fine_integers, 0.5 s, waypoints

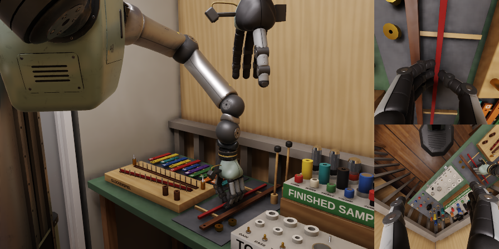R 410 -33 466, 0 0 -100, 0 100 0, 126, tips 0 -75 145, 23 74 147, 0 74 147, -23 74 147. L 412 304 27, 0 0 -100, -65 76 0, 5, tips 0 12 144, 23 -11 146, 0 -11 146, -23 -11 146. Base. Camera 251 -706 531, 3 97 -24, 100 -4 -3
41007,-3267,46572,-11,-31387,14,12610,0,-7530,14509,2303,7362,14674,0,7362,14674,-2303,7363,14674,41169,30433,2658,10828,-29476,55,514,0,1166,14409,2303,-1102,14627,0,-1117,14632,-2303,-1145,14594,0,0,0

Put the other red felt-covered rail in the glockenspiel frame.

41009,-3273,46571,-11,-31397,-2,12610,0,-7528,14510,2303,7360,14675,0,7360,14675,-2303,7360,14675,41134,30367,3656,10827,-29476,55,0,0,-37,13907,2303,-461,14385,0,-452,14382,-2303,-454,14405,-11,3,-2
